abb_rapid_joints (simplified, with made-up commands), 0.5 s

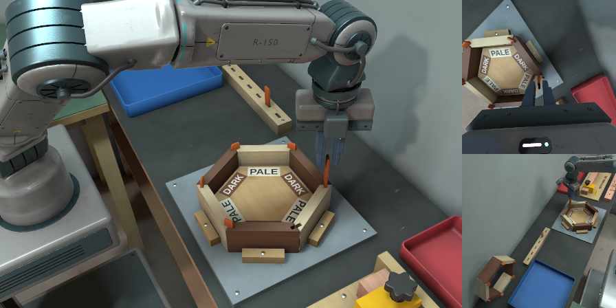R joints -106 -44 -118 85 -40 75 116, 508 -330 127, 0 0 -100, 83 -56 0, 14. Torso joints 398. Camera 117 -742 654, 34 65 -68, 86 -51 -7
MoveAbsJ [-106.0,-44.4,-117.9,85.0,-39.7,74.6,115.9], v10, fine, tool0;
g_MoveTo 13.8;
Set_torso [397.7];

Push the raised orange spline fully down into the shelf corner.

MoveAbsJ [-104.3,-42.7,-116.7,87.0,-38.7,74.5,116.0], v40, fine, tool0;
